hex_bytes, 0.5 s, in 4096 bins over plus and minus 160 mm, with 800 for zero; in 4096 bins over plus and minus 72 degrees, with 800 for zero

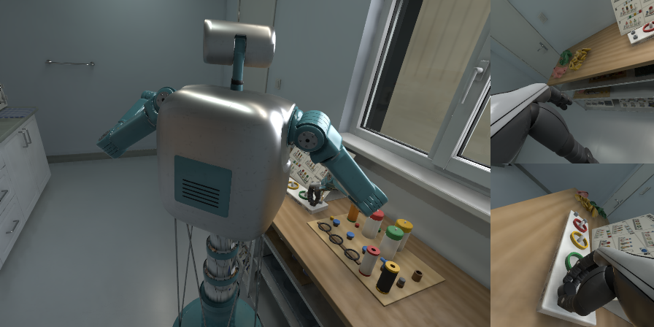R 395 686 1059, -2 100 1, -23 -1 97, 20, tips 15 27 125, 24 61 126, 6 63 125. L -345 460 1242, 0 100 0, -39 0 -92, 96, tips 15 12 123, 21 -106 124, 4 -106 125. Base. Camera 741, 4 43 90, 100 -8 0

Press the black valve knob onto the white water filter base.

8087EC79D800800807BF27EA6DA84D81789982880489082D800800800800800800000800800800800800800800800800800800800
